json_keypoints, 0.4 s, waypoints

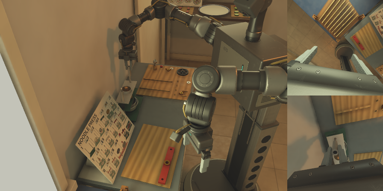R 496 -536 264, 0 0 -100, -88 48 0, 19. L 517 391 471, 0 0 -100, 0 -100 0, 110. Base. Camera 831 888 1168, -22 -76 -61, -95 31 -4
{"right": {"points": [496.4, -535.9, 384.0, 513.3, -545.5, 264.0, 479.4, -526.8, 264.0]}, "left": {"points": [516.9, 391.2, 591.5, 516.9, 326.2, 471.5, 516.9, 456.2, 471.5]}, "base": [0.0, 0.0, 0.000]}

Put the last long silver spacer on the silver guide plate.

{"right": {"points": [496.4, -536.3, 332.8, 505.4, -541.3, 212.9, 487.9, -531.6, 212.8]}, "left": {"points": [517.0, 391.1, 591.5, 516.9, 326.1, 471.5, 516.9, 456.1, 471.4]}, "base": [0.0, -0.1, 0.000]}
